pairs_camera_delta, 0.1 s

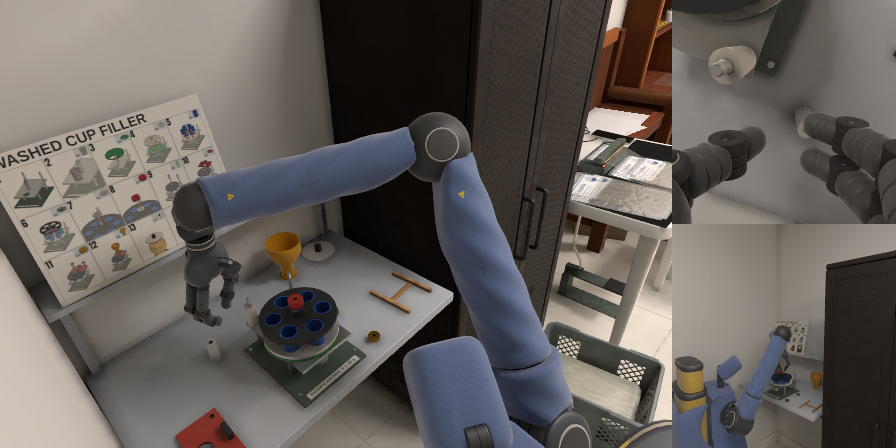R -268 193 1027, 4 82 56, -45 52 -73, 27, tips 0 -26 177, 15 24 178, -15 24 178. Base. Camera 838, -10 -84 -54

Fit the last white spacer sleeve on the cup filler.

position x=-25 y=+29 z=+8 rotation rx=-0.7 ry=+3.6 rz=-0.3 grip=+1 thumb thumb_x=+0 thumb_y=+0 thumb_z=+0 index index_x=+0 index_y=+0 index_z=+0 middle middle_x=+0 middle_y=+0 middle_z=+0 | base forward=+0 left=+0 turn_left=+0.0
